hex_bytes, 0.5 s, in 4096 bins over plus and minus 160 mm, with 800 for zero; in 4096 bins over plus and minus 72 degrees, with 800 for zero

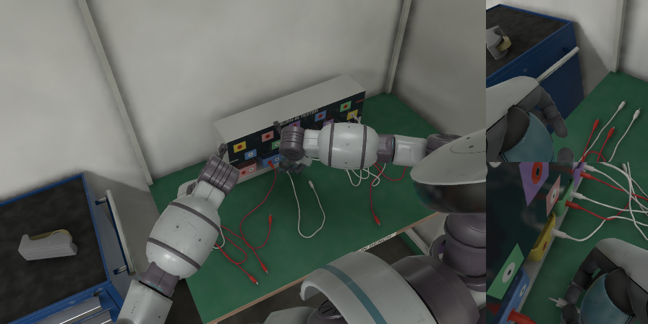R 70 1145 1014, -48 87 10, 83 41 38, 0, tips 25 46 132, 27 69 135, 9 56 78. L -191 975 752, 19 94 28, 98 -18 -7, 7, tips 24 -39 133, 26 -78 136, 9 -54 93. Base. Camera 1190, -6 73 68, 100 8 0

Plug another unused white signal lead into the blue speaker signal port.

7FD807809800800800FFB7F47B38337E9858833800800800800800800800800800F0C800800800800800800800800800800800800
